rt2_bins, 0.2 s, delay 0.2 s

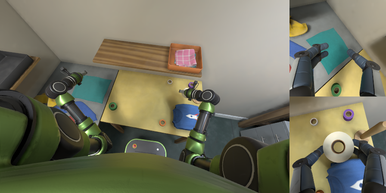R 532 -254 152, 53 -8 -84, -15 -99 0, 64, tips 0 -39 145, 12 42 147, -12 41 147. L 488 503 269, 59 40 -71, 70 -69 20, 47, tips 0 33 145, 12 -31 146, -12 -32 147. Base. Camera 95 9 869, 45 6 -89, 13 -99 0

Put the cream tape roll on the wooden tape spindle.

0 131 108 135 128 128 125 156 128 128 128 128 128 128 128 128 128 128 128 128 128 128 128 160 128 128 128 128 128 128 128 128 128 128 128 128
